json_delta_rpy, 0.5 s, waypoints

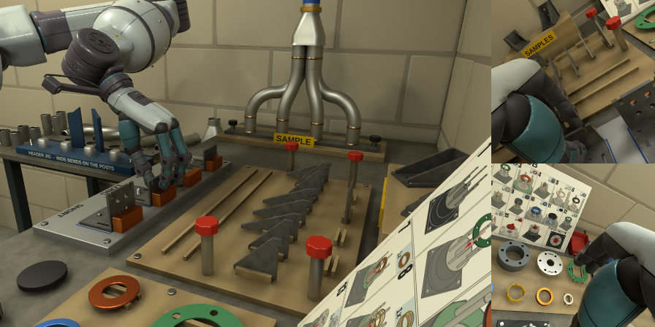R 774 -60 322, 0 0 -100, 100 -1 0, 119, tips 21 -14 152, 30 130 154, 6 130 155. L 628 354 52, 13 5 -99, -91 -40 -14, 15, tips 21 -40 153, 30 -75 155, 6 -75 154. Base. Camera 1164 31 295, -66 68 -33, 71 70 2

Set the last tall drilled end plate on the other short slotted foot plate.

{"right": {"position": {"x": -0.6, "y": -0.3, "z": -0.5}, "rotation": {"roll": 0.1, "pitch": -0.2, "yaw": -0.7}}, "left": {"position": {"x": 21.5, "y": 15.1, "z": 43.8}, "grip": 0.13, "thumb": {"thumb_x": 0.1, "thumb_y": -0.1, "thumb_z": 0.0}, "index": {"index_x": 0.0, "index_y": -1.0, "index_z": 0.1}, "middle": {"middle_x": 0.0, "middle_y": -0.7, "middle_z": 0.0}}, "base": {"forward": -0.2, "left": 0.0, "turn_left": 0.0}}
